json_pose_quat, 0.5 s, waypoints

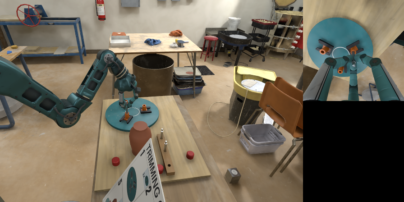R 515 11 110, -1 0 -100, -88 48 1, 5, tips 0 -11 151, 10 6 152, -8 5 152. Base. Camera 147 -601 608, 54 63 -56, 77 -63 3
{"arm": {"position": [0.515, 0.011, 0.110], "rotation": [0.001, 0.510, -0.860, -0.003], "gripper": 0.005, "thumb": [0.000, -0.011, 0.151], "index": [0.010, 0.006, 0.152], "middle": [-0.008, 0.005, 0.152]}, "base": [0.000, 0.000, 0.000]}

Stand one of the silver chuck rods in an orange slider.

{"arm": {"position": [0.515, 0.011, 0.098], "gripper": 0.000, "thumb": [0.000, -0.001, 0.147], "index": [-0.002, -0.002, 0.144], "middle": [0.004, -0.003, 0.145]}}
